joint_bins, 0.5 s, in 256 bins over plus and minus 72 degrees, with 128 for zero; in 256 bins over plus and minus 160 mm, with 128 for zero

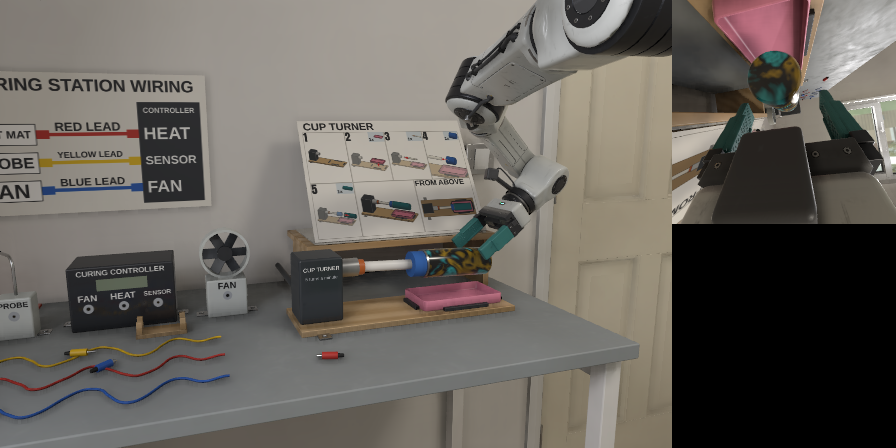R joints 16 83 118 55 -75 -109 30, 786 -236 129, 16 77 -61, -98 21 0, 94. Torso joints 543. Base. Camera 9 525 358, 86 -48 -17, -49 -87 -1

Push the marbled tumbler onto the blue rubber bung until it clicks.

136 141 136 138 107 125 117 255 128 128 128 128
